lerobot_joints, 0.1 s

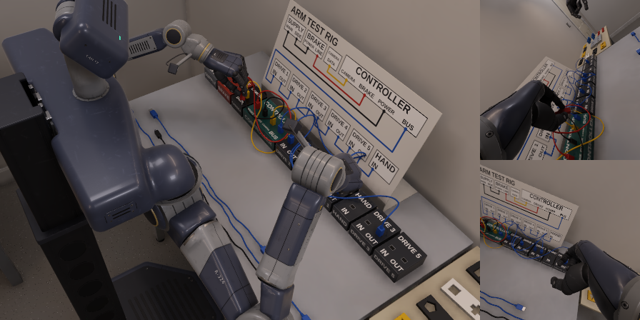R joints 82 76 -40 112 94 -100 32, 385 -309 314, 0 34 -94, 100 1 0, 15, tips 15 26 125, 15 68 125, 6 43 74, -10 41 66, -22 39 60. L joints 74 64 -77 116 93 -52 -34, 458 135 204, 35 -31 -88, -40 81 -44, 0, tips 17 -36 124, 18 -57 125, 6 -45 63, -10 -43 56, -22 -42 51. Torso joints 538. Base. Camera -115 -774 1117, 35 57 -74, 85 -53 0
{"right_j1.pos": 81.7, "right_j2.pos": 76.1, "right_j3.pos": -40.0, "right_j4.pos": 112.1, "right_j5.pos": 94.1, "right_j6.pos": -99.8, "right_j7.pos": 31.8, "right_grip.pos": 15, "right_thumb_x.pos": 15.0, "right_thumb_y.pos": 26.2, "right_thumb_z.pos": 124.6, "right_index_x.pos": 15.2, "right_index_y.pos": 68.2, "right_index_z.pos": 125.3, "right_middle_x.pos": 6.4, "right_middle_y.pos": 43.5, "right_middle_z.pos": 74.0, "right_ring_x.pos": -10.0, "right_ring_y.pos": 40.6, "right_ring_z.pos": 66.1, "right_little_x.pos": -21.5, "right_little_y.pos": 39.3, "right_little_z.pos": 59.8, "left_j1.pos": 73.7, "left_j2.pos": 63.8, "left_j3.pos": -76.9, "left_j4.pos": 115.7, "left_j5.pos": 92.7, "left_j6.pos": -51.6, "left_j7.pos": -33.6, "left_grip.pos": 0, "left_thumb_x.pos": 17.0, "left_thumb_y.pos": -36.3, "left_thumb_z.pos": 123.7, "left_index_x.pos": 17.8, "left_index_y.pos": -57.0, "left_index_z.pos": 125.2, "left_middle_x.pos": 6.5, "left_middle_y.pos": -45.0, "left_middle_z.pos": 62.9, "left_ring_x.pos": -10.1, "left_ring_y.pos": -42.6, "left_ring_z.pos": 55.7, "left_little_x.pos": -21.8, "left_little_y.pos": -41.7, "left_little_z.pos": 50.9, "t1.pos": 537.9, "forward.pos": 0.0, "left.pos": 0.0, "turn_left.pos": 0.0}

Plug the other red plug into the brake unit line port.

{"right_j1.pos": 81.7, "right_j2.pos": 76.1, "right_j3.pos": -40.0, "right_j4.pos": 112.1, "right_j5.pos": 94.1, "right_j6.pos": -99.8, "right_j7.pos": 31.8, "right_grip.pos": 15, "right_thumb_x.pos": 14.9, "right_thumb_y.pos": 26.2, "right_thumb_z.pos": 124.6, "right_index_x.pos": 14.9, "right_index_y.pos": 68.5, "right_index_z.pos": 125.5, "right_middle_x.pos": 6.3, "right_middle_y.pos": 43.6, "right_middle_z.pos": 74.2, "right_ring_x.pos": -10.0, "right_ring_y.pos": 40.6, "right_ring_z.pos": 65.8, "right_little_x.pos": -21.3, "right_little_y.pos": 39.3, "right_little_z.pos": 59.8, "left_j1.pos": 77.6, "left_j2.pos": 62.8, "left_j3.pos": -73.6, "left_j4.pos": 110.1, "left_j5.pos": 99.9, "left_j6.pos": -56.5, "left_j7.pos": -50.5, "left_grip.pos": 0, "left_thumb_x.pos": 19.8, "left_thumb_y.pos": -59.6, "left_thumb_z.pos": 114.6, "left_index_x.pos": 20.9, "left_index_y.pos": -33.8, "left_index_z.pos": 114.3, "left_middle_x.pos": 6.4, "left_middle_y.pos": -45.1, "left_middle_z.pos": 62.9, "left_ring_x.pos": -10.4, "left_ring_y.pos": -42.7, "left_ring_z.pos": 55.4, "left_little_x.pos": -21.3, "left_little_y.pos": -41.4, "left_little_z.pos": 51.2, "t1.pos": 537.6, "forward.pos": 0.1, "left.pos": 0.0, "turn_left.pos": 0.0}
